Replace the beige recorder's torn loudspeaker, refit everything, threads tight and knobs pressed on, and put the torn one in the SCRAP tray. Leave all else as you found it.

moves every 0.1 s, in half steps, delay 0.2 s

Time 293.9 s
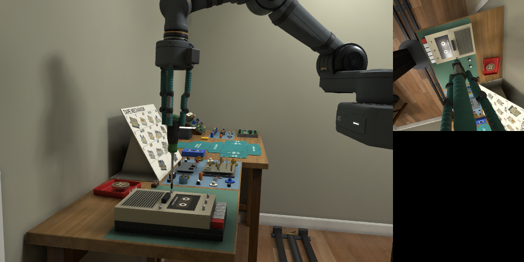C507 R484515462499600495406497466040e542431474

hold
R500500500
R500508500
R500516500500508500500
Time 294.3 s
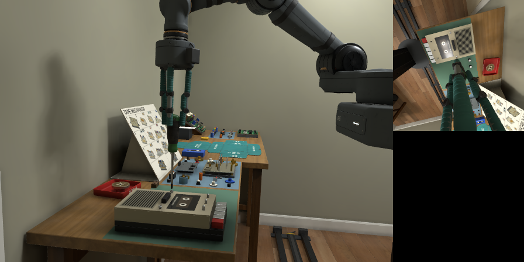C507 R484515462499600495406497466040e542431474

R497512501500548500500
R492504505500592500500
R490504509498614499500
R491504512498618499500e501514503
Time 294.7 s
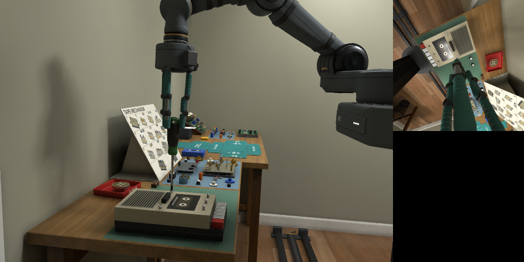C507 R483517462497600496401497490040e542432474

R496504511500618500500e504518500
R500504513500618500500
R501504513498618499500
R503504514498618499500
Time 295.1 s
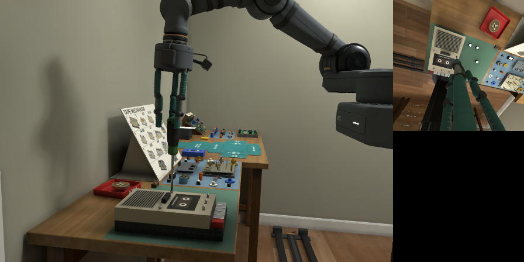C507 R481517464495600499430497571040e542434474

R507504511498618499500e500516500
R507504509500618500500e499520497
R510504508500618500500
R511504506498616499500
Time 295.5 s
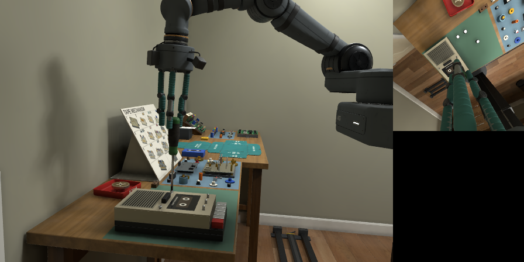C507 R482517467496600503511497599040e543436474

R514504503498618499500
R513504500498618499500e499516502
R513504499498618499500
R513504494498618499500
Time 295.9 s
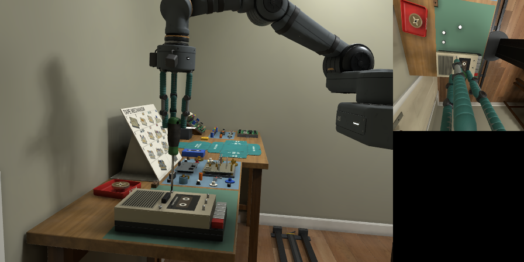C507 R485517467500600505584498554040e543439473

R510504491498618499500
R508504490498618499500
R506504489498618499500
R504504489498616499500
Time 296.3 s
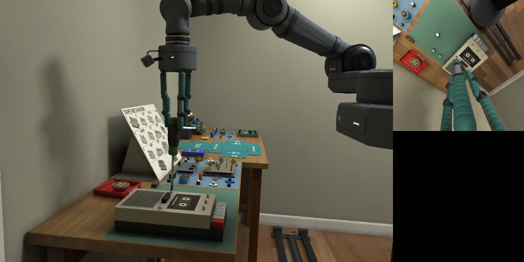C507 R487517466503600503595498468040e543441473

R500504487498618499500
R498504489498610499500
R498504493498568499500
R501504498498524499500
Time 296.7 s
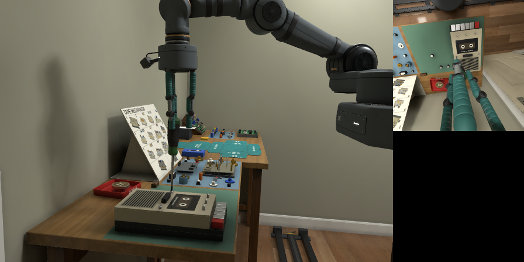C507 R487517464504600500536498407040e542445473

hold
hold
R500494500
R499488502500492500500
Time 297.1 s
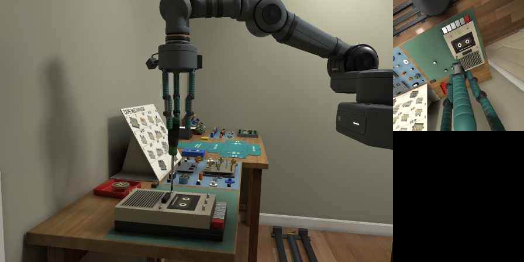C507 R487517463504600498516498401040e543446474

R500488506500450500500
R503494510500406500500
R500498511500388500500
R498500512502384501500
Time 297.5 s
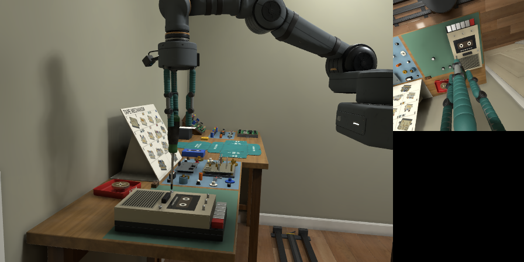C507 R488515464504600499541497409040e542444474

R496500511502384501500
R493498508502384501500e500506500
R491500507502384501500e501512498
R491500507500384500500e500496500
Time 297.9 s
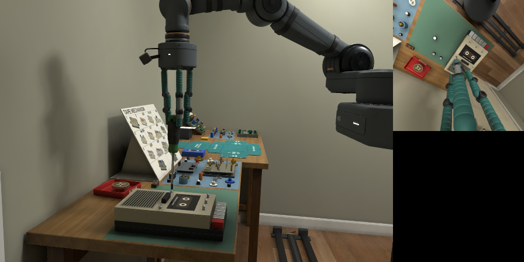C507 R487516466503600503597497474040e542439474

R488498504500384500500e500482500
R487500501500384500500e497486501
R488500498502384501500e499486497
R489498496502384501500e503488499
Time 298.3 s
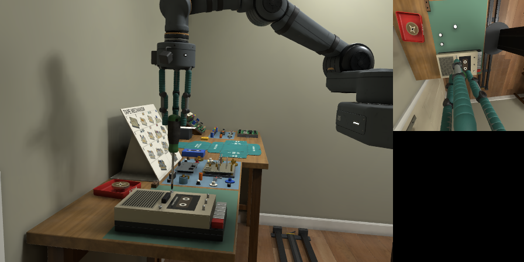C507 R484516468500600504581498559040e543439474

R492498493500382500500
R493498491500384500500
R493500489502384501500
R496500488503384499500
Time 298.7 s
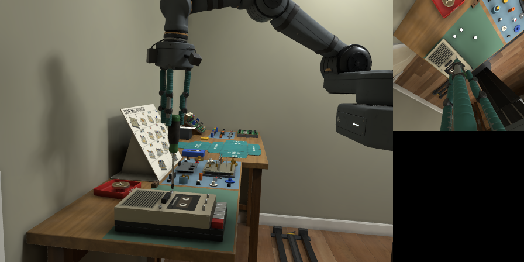C507 R482515467496600502505498600040e543436474

R499500487503384499500e494498498
R502500488500382500500
R506500489500382500500
R508500490500384500500
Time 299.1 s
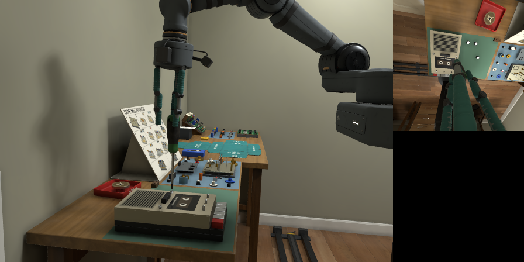C507 R481516464496600499426497567040e542434473

R510500491503384499500e497494497
R509500493503392499500e497498497
R507498498501434498500
R502498501500476500500
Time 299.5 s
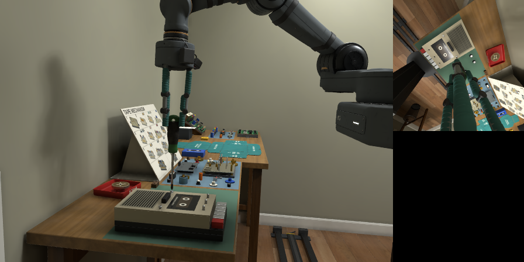C507 R483516462498600496401498485040e542431473

hold
hold
R501508498500500500500
R498514499500508500500
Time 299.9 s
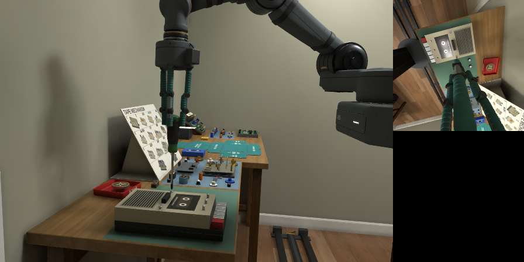C507 R484516462499600496406498466040e542431473

R495512502500548500500
R492504505500592500500
R490504509498614499500
R491504512498618499500e505512504
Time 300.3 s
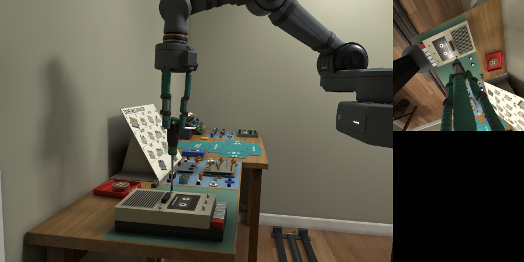C507 R483517462498600497401498490040e541432473

R495504513498618499500e505516504
R498504512500618500500e502516501
R501504513500620500500
R503504514500618500500
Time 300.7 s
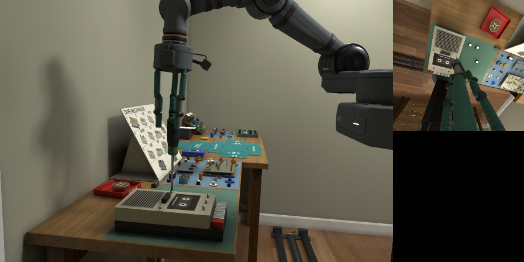C507 R481517464496600499429498571040e542434474

R506504513498616499500
R507504511498618499500e499516502
R510504508498618499500e504516501
R513504505500618500500e504514500
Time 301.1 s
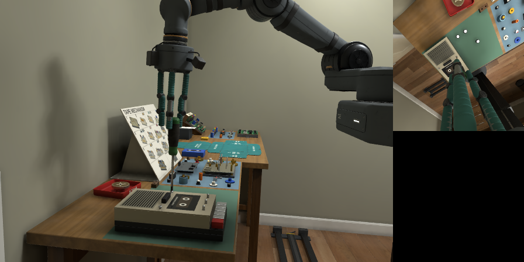C507 R482517467497600503511498599040e542436474

R514504503500616500500e500516500
R513504500498616499500
R513504499498618499500
R512504496498618499500
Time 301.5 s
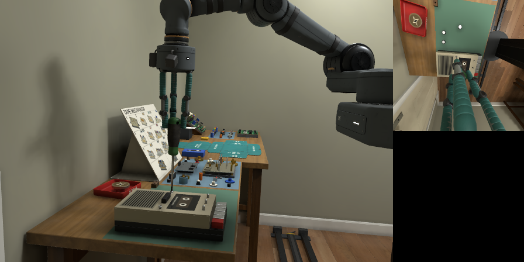C507 R485517467500600505584498554040e543439473

R509504493498616499500
R508504490498616499500
R507504488498616499500
R502504488498618499500
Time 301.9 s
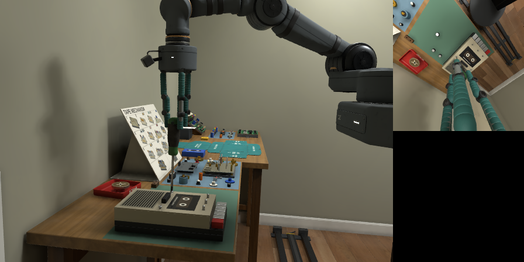C507 R487517466503600503595498468040e543441474

R500504487498618499500
R498504489498608499500
R498504493498566499500
R499504497498524499500
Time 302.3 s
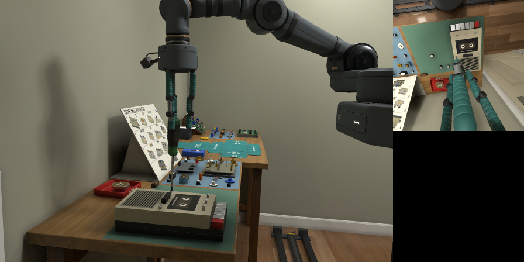C507 R487517464504600500535498406040e543444473

R500504500
hold
R500502500e500522500
R500496500
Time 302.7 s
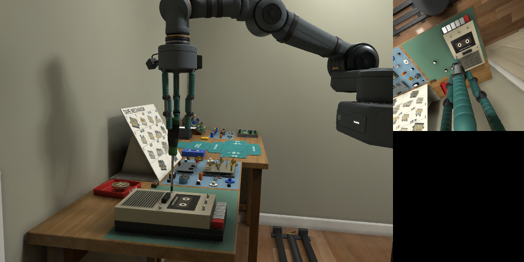C507 R487517463504600499516498401040e542446474

R499488502500490500500
R502488505499450502500
R503494510500406500500
R500498513500388500500
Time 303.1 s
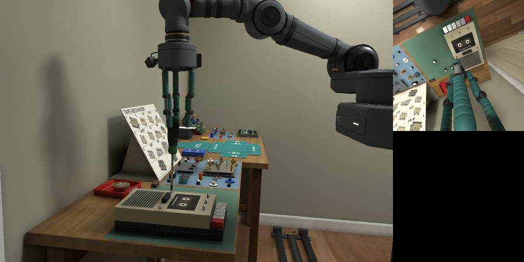C507 R487516463504600499524498403040e542447474

R495500513502384501500
R496500511502384501500e503486499
R495498509502384501500
R491498507502384501500
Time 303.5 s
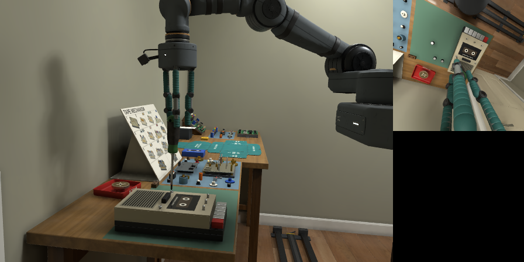C507 R487516466504600502588498453040e543442474

R487500506500384500500
R488500504500384500500
R489500502502384501500e498494499
R488498498502382501500
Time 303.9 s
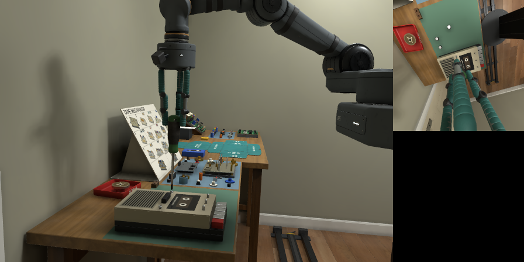C507 R485516467501600503592498539040e542439474

R489498494500382500500
R490500492500384500500
R492500493500384500500
R495498490502384501500e494496498
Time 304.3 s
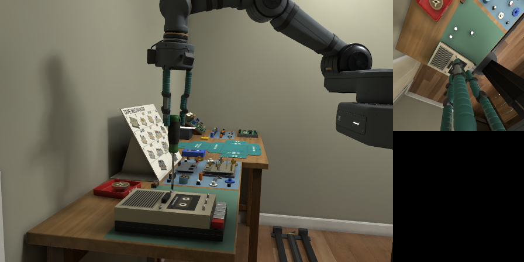C507 R483516467498600503527498596040e542436474

R496498488502384501500
R499500487502384501500
R502500488501384498500
R504500489503384499500
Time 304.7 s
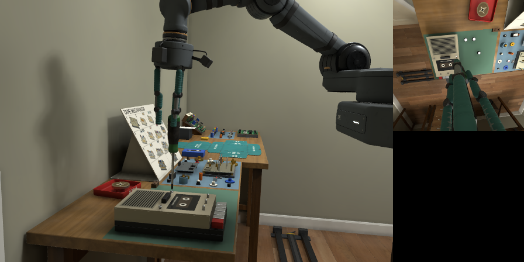C507 R481516465496600500442497582040e542434474

R508500490502384501500e503496499
R512498491500382500500
R510498495501390498500
R505500498501434498500
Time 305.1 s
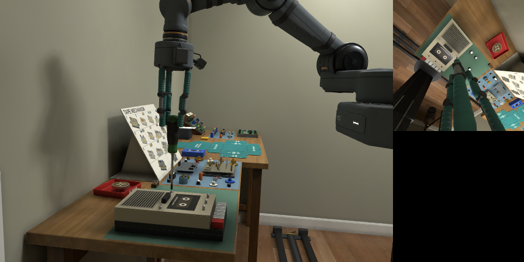C507 R483516462498600497400497495040e542431473

R501502496500478500500
R501498498502496501500
R502498501
R500500500500500500500
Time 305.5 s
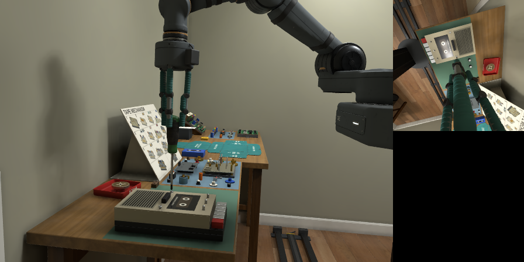C507 R484516461499600496406498466040e541431473

hold
hold
R502506501
R499514502500508500500
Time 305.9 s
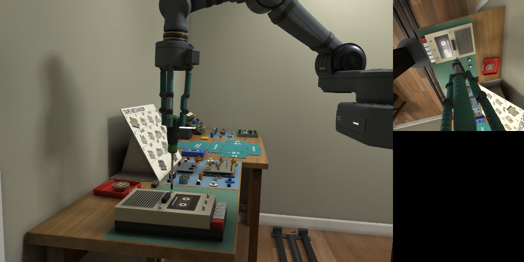C507 R484516461499600497406498466040e541431473

R495512502500548500500
R491504507500592500500e499516502
R492504510500614500500
R493504512499618502500
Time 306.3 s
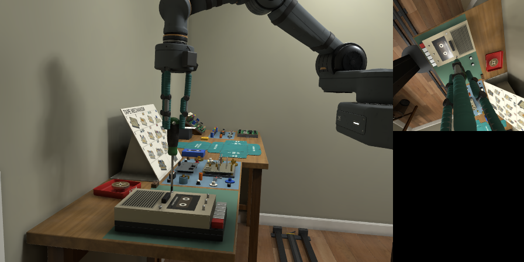C507 R483517462498600497400498490040e541431473

R495504513500616500500
R495504513500616500500
R500504513500618500500e500516500
R503504514500618500500
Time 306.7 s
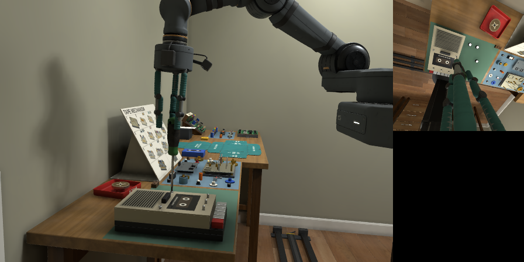C507 R482517464496600499430498571040e542434473

R506504513499618502500
R509504512500616500500
R509504510498616499500
R511504506500618500500e500518500
